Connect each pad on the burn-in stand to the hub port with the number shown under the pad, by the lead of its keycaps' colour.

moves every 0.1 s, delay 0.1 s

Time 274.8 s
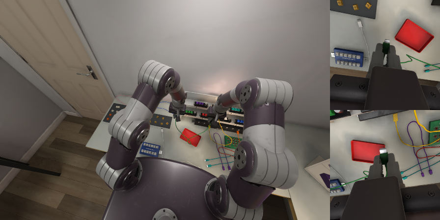C553 R576666354502599513597501476014e565555304 L520667360501600507597501476011e495554321

hold
hold
hold
hold
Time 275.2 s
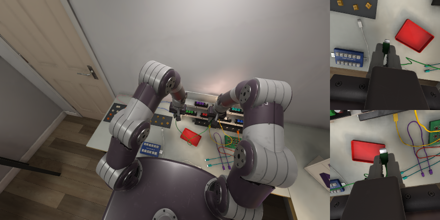C553 R576667355502599512597501476014e565555304 L521668360501600507597501476011e495555322

hold
hold
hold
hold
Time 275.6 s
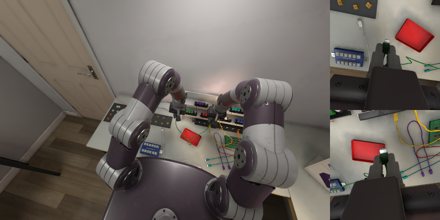C553 R576666355502599513597501476014e565555305 L521667360501600507597500476011e496555322

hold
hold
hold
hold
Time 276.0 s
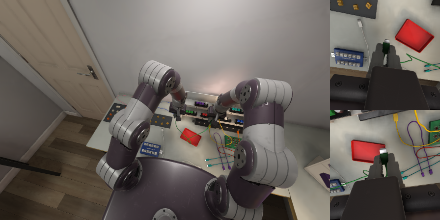C553 R576666355502599513597501476014e565555304 L521668360501600507597501476011e495555322

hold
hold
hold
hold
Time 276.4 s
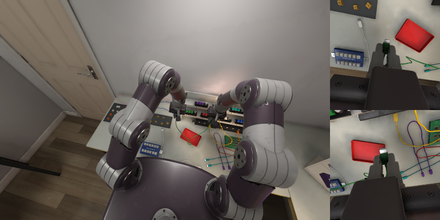C553 R576666355502599513597501476014e565555305 L521668360501600507597501476011e495555322

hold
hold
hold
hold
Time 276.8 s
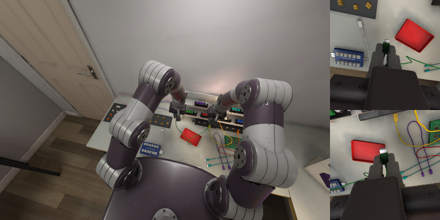C553 R576666355502599513597501476014e565555305 L521668360501600507597501476011e495555322

R500511500
R500524502
R501536505
R502544506501500499500
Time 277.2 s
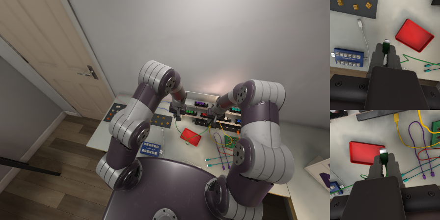C553 R577673356502599512597501476014e566559308 L521667360501600507597500476011e495555322

R502549505
R501550505502499499500
R501550507
R502546508
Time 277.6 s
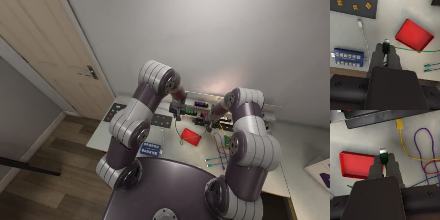C553 R578695358503599513597500477014e568575316 L521668360501600507597501476011e495555322

R502540509
R502531511
R502520511
R502511508
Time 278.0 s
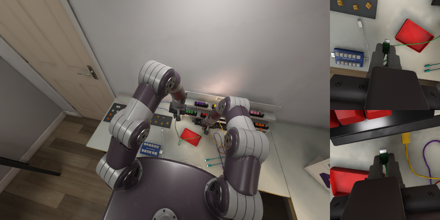C553 R579711363503599513597500477014e569592322 L521668360501600507597501476011e495555322

R501504504
hold
hold
R500499503
R500500506
